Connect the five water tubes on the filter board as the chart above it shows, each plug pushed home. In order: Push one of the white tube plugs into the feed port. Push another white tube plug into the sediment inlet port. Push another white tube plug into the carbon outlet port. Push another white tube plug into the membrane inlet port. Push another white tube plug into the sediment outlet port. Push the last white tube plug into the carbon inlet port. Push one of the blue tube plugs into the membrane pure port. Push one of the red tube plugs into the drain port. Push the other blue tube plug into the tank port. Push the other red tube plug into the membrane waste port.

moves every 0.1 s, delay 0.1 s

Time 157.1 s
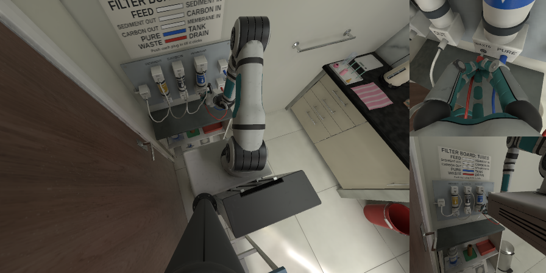C569 R500709403441558557569572497008t500488647i512496647m508510647r494510647l489496647e537572352

R498503503
R499502502
R499501501
R499500502500501500500
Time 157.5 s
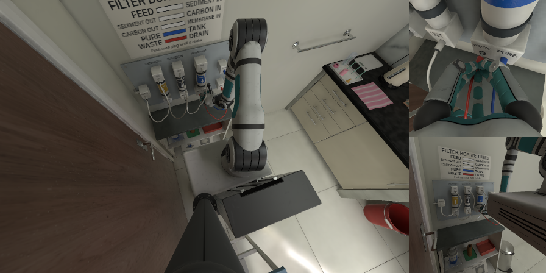C569 R499711404442558557569572497008t500488647i512496647m508510647r494510647l489496647e536573353

R499499504501501500500
R498498505502501500500r496480491
R498498506502501500500l513512491
R498498507502501501500r496480490
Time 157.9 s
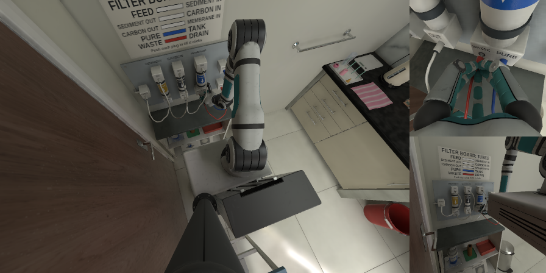C569 R498711406442557558569572497008t500488647i512496647m508510647r493510647l488496647e535574353

R498498507l513513491
R498498509502501501500
R498498511m499499500r496479490
R498497513l514512490
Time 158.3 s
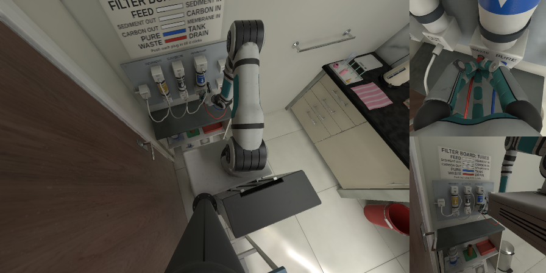C569 R497711407442557559569573497009t500488647i512496647m507510647r493511647l488497647e535575354

R498496514502501500500l515512490
R498497512r498478489
Rr498477489l517512489
R499497511r499477489
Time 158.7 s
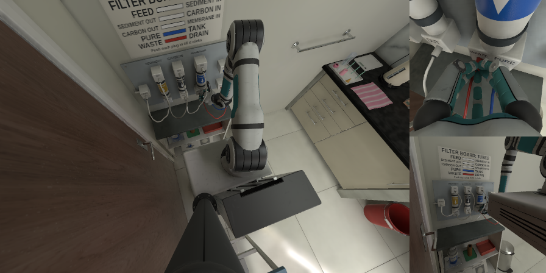C569 R497710409443557559569572497009t500488647i512496647m507510647r491511647l486497647e534574354

R500497510
R500498506r500476488l519511488
R500500502
R500500499r501476487l520511487
